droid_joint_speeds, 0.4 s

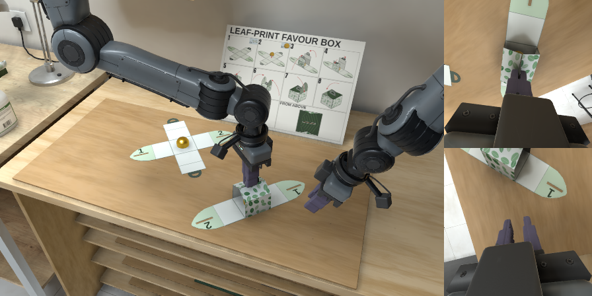R joints 25 66 -122 102 15 -10 11, 72 -289 89, 10 41 -91, 99 -10 6, 21. L joints 0 -1 -83 77 2 -78 36, 87 -136 93, 0 0 -100, -71 -70 0, 2. Torso joints 764. Base. Camera -541 -305 724, 72 27 -63, 34 -94 -2

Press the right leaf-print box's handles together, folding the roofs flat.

[0.17, -0.01, 0.02, -0.03, -0.29, 0.06, -0.11, 0.89, 0.00, -0.02, 0.00, -0.07, 0.00, 0.05, 0.00, 0.91, 0.000, 0.000, 0.000, 0.000]
